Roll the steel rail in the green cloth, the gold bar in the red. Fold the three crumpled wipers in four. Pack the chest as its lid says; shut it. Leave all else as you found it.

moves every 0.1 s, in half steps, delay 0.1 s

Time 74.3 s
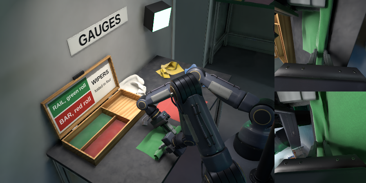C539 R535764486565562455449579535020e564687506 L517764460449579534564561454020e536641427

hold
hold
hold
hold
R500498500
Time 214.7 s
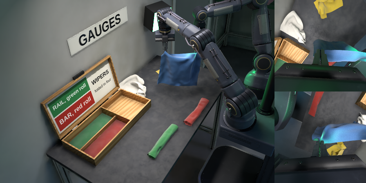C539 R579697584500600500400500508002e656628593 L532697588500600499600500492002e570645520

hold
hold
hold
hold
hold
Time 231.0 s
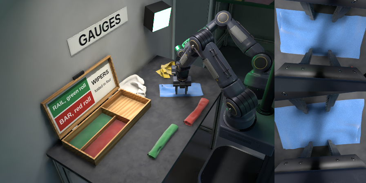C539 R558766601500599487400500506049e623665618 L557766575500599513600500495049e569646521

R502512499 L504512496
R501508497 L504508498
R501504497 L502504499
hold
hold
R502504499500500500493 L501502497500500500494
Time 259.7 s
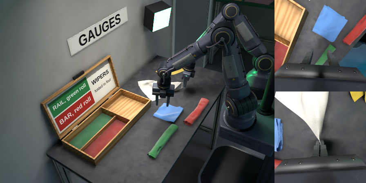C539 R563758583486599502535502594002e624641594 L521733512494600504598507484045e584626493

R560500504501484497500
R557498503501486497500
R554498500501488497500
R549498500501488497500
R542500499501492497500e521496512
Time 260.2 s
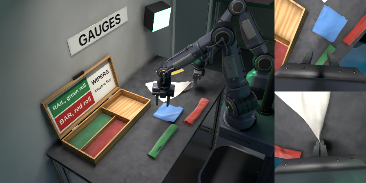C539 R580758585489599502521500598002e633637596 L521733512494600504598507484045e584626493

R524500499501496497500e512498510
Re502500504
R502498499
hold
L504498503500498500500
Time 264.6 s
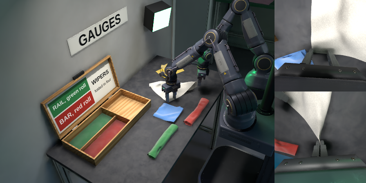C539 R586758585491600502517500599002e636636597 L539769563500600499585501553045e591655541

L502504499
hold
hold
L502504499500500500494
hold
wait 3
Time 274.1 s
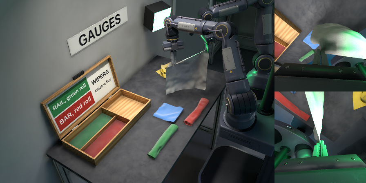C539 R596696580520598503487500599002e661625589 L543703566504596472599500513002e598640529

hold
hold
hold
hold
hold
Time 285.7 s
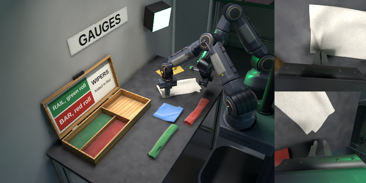C539 R598758583521589539543455578017e620637579 L535769573500600500597500523002e586659542

hold
hold
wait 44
L499500498500500500508
L496500497e501508506
L494500496500500500514
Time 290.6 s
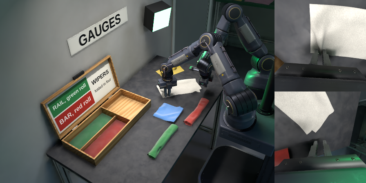C539 R598758583521589539543455578017e620637579 L534769573500600500597500523012e586659542

L492500497
L491502496
L494500496
L494498496
L496496497
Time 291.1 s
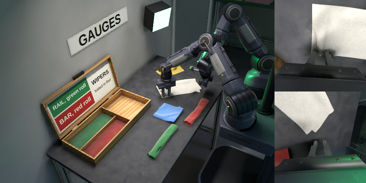C539 R598758583521589539543455578017e620637578 L533769573500600500597500523026e585660542

L499486498500500500504
L499472498
L500470500
hold
L502496499
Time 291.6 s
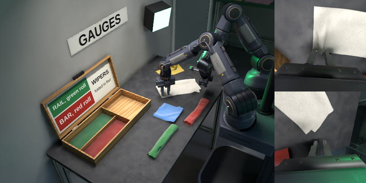C539 R598758583521589539543455578017e620637578 L532765573500600500597500523028e585658541

hold
hold
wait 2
R499496498495492498503 L499498498500500500496
R496492497489482496505 L496498500500500500492
R496490497487478496500 L491496500
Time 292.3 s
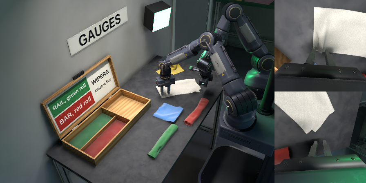C539 R598757582520590538540457581017e621637579 L531764573500600500597500523028e585658541

R496490497487476496507 L491498500501500502495
R497492499487474496500 L493498499
R495492498485472496500 L493498499500500500496
R495490498485472496500 L490496498
R494490496485470496504 L490498498500500500496
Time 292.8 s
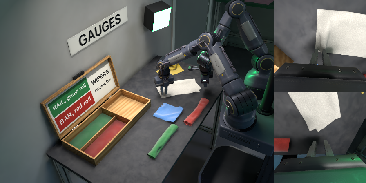C539 R596755582516594530517468593024e626636585 L529764573500600500597500523013e584658541

R494492496485468496500 L491498500
R494492496487466496500 L491498500
R495492498487466497500 L491498500
R495492498487466497504 L493498499500500500491
R494494496486464498500e517506530 L495498498
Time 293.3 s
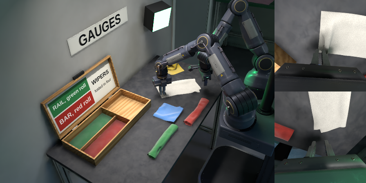C539 R595753582511597522486480597032e631635591 L526763573500600500597500523002e582659541

R492494497488466499500 L496498500
R492496497490466498500 L496498500
R491496496490466498504 L497498499
R494496496490466498500 L497498499
R494498496491468500500
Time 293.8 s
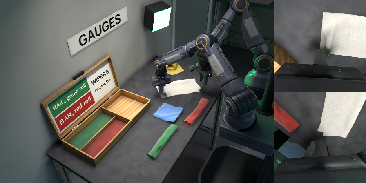C539 R592752581507599514455491589036e635637597 L525763573500600500597500523000e581660541

R494500496493468499500
R494500496493466499503
R493502495493466499500 L501500497
R491504496493466499500
R491504496496464500500 L501502497
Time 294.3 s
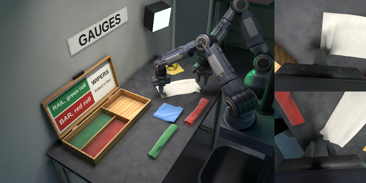C539 R590752581505600509430497571039e637638601 L525763573500600500597500523000e581660541

R491502496496464500500
R491504496494464501500 L502502499
R491506496494466501504
R491506496496464500500 L502502499
R491506496496466502505
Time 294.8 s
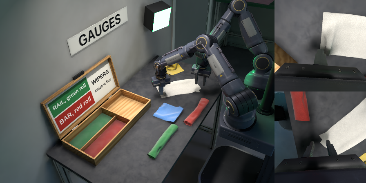C539 R587754580502600504410500544039e636641605 L525764574500600500597500523000e580661541

R490506494496466502500 L501502497
R490506494496466502500 L501502497
R491508496496468502500
R491508496498470501500 L502502499
R491506496498472501500e495520516 L500502500
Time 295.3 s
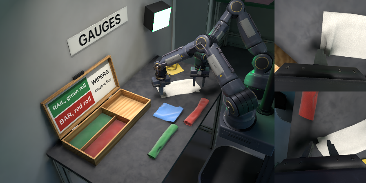C539 R585756579500600501401500514044e634645608 L525765573500600500597500523000e580661541

R494506496498472501503 L499502498
R494506496498476501500 L501502497
R494506496500480500500
R496504497500486500500
hold
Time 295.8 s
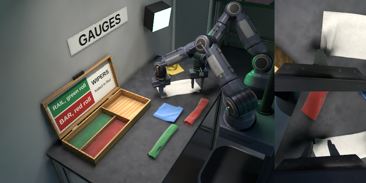C539 R582758578500600500400500491047e633649611 L525766573500600500597500523000e580662541

hold
hold
hold
R499510498 L502500495
R495522498500498500500 L504504491
R493530499 L506506490
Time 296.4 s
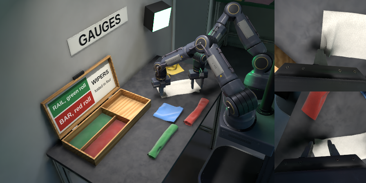C539 R582759579500600500400500490047e632650611 L525766573500600500597500523000e580661541

R494530501 L507506492
R497528499 L506506495
R499524498 L503508496
R501522497 L501510497
R502518499 L501510497
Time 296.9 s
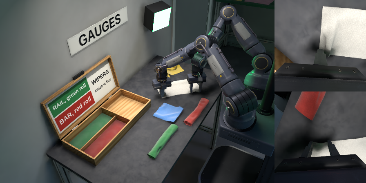C539 R581767579500600500401500489047e627654612 L526768572500600500597500523000e580661541

R502510499
R502504499500498500497
hold
R501504497500500500500
R501504497500500500496
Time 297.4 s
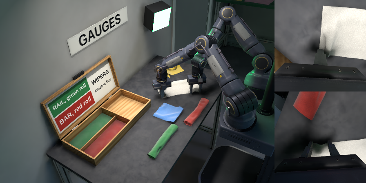C539 R581769579499600500401499489047e626655612 L526769572500600500597500523000e580662541

R502504499499500498509
hold
hold
R504504498500500500497
hold
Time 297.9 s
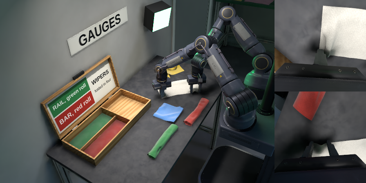C539 R581769579499600500401499489045e626656612 L526769572500600500597500523000e580662541

hold
hold
R502504499501500497493
hold
R504504498500500500494
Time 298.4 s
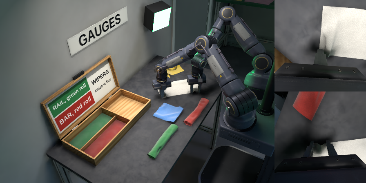C539 R580769579499600501401500489039e625655612 L526769572500600500597500523000e580662541

R501504497
R499504498499500498494
R496504497
R496504497499500498494
R495504498
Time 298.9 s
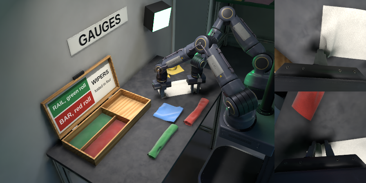C539 R580769578499600500401499489022e625656612 L526769572500600500597500523000e580662541

R495504498500500500494
R495504498
R497504499500500500492
R496504497
R496504497
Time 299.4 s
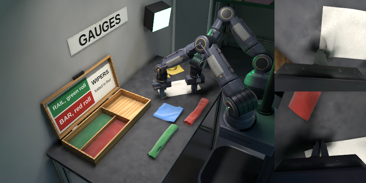C539 R578769578499600500401499489005e624656612 L526769572500600500597500523000e580662541

R494504496
R492504497499500498495
R492504497
R495504498
hold
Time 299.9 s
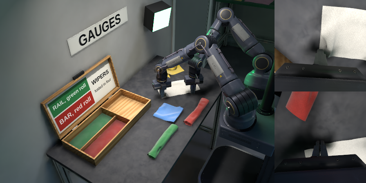C539 R576769578500600500401500489002e623657611 L526769572500600500597500523000e580662541

R499504498
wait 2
R499494503
R499484507500498500500
R499476512
R499472512500496500500
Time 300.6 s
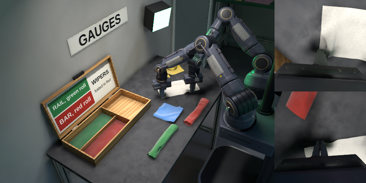C539 R575767579500600500401500488002e624657612 L526769572500600500597500523000e580662541

R499472516500494500500
R499474521500492500500
R498476528500488500500
R495476534500486500500
R495478538502484499500
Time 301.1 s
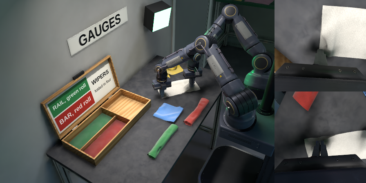C539 R575760585499600500402499480002e630654614 L526769572500600500597500523000e580662541

R494480537502484499500
R495482534500486500500
R497486526500488500500
R499494512
R503504496
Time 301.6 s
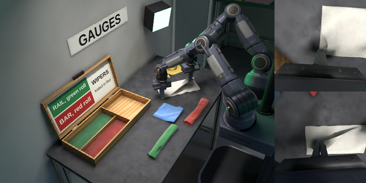C539 R573756594500600500405500468002e635654617 L526769572500600500597500523000e580662541

R512514483500504500500
R520522472500510500500
R520524472500510500500
R515522477500508500500e489508501
R513520478500506500500
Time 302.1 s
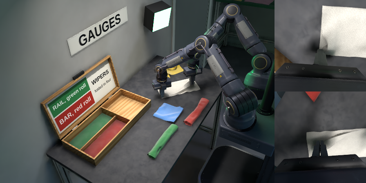C539 R577761589500600500404500473002e633654616 L526769572500600500597500523000e580662541

R511520481500504500500
R510518484
R507514487500502500500
R504508491
hold
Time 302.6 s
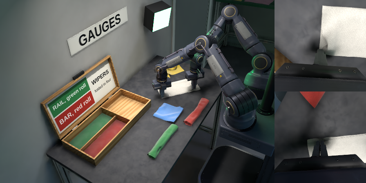C539 R579765585500600500403500477002e630656616 L526769572500600500597500523000e580662541

hold
hold
hold
R500502496
R501504493
R500506491
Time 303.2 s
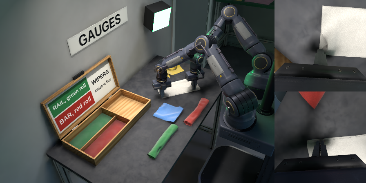C539 R579766585500600500403500477002e630656616 L526769572500600500597500523000e580662541

R499506489
R499508489
R499508489
R500506491
R501504493
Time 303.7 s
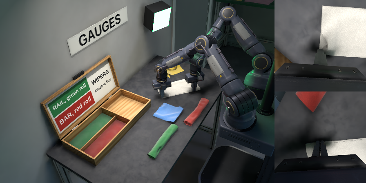C539 R579768582500600500403500476002e627657615 L526769572500600500597500523000e580662541

R502502495
hold
hold
R501500497501500502510
hold
R500498500500500500500
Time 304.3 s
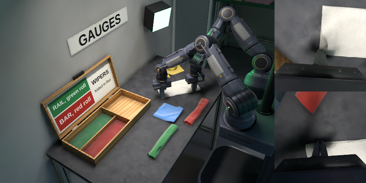C539 R579769582500600500403500477002e627657614 L526769572500600500597500523000e580662541

hold
R502500499500500500510
R506500499
R509500500500500500510
R512500501
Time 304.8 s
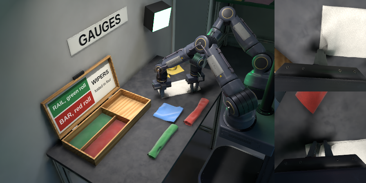C539 R579769582500600500403500477022e627657614 L526769572500600500597500523000e580662541

R512500501500500500510
R512500501
R510498502
R510500502
R509500500
